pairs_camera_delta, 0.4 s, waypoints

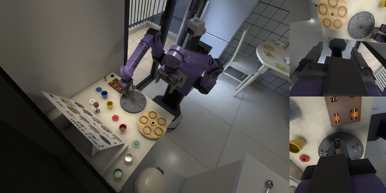R -146 -38 1048, -13 60 79, 62 -57 54, 19. L 114 -64 783, -14 60 79, -73 -60 33, 94. Base. Camera 885, 14 -60 -79

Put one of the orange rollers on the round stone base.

R: position x=+1 y=+5 z=+2 rotation rx=-0.2 ry=+0.0 rz=+0.0 grip=-19 | L: position x=+0 y=-1 z=+0
